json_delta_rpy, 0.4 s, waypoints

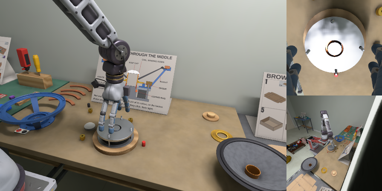R 638 -221 104, 0 1 -100, 100 -4 0, 126, tips 18 -73 147, 18 74 147, -18 74 147, -18 -73 147. Base. Camera 108 -455 488, 87 21 -45, 26 -96 5

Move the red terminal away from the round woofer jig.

{"arm": {"position": {"x": 1.4, "y": -26.2, "z": -0.8}, "rotation": {"roll": 0.2, "pitch": 0.5, "yaw": -29.9}, "grip": 0.81, "thumb": {"thumb_x": 0.0, "thumb_y": 14.9, "thumb_z": 0.2}, "index": {"index_x": 0.0, "index_y": -15.4, "index_z": 0.2}, "middle": {"middle_x": 0.0, "middle_y": -15.4, "middle_z": 0.2}, "ring": {"ring_x": 0.0, "ring_y": 14.9, "ring_z": 0.2}}, "base": {"forward": 0.0, "left": 0.1, "turn_left": 0.0}}
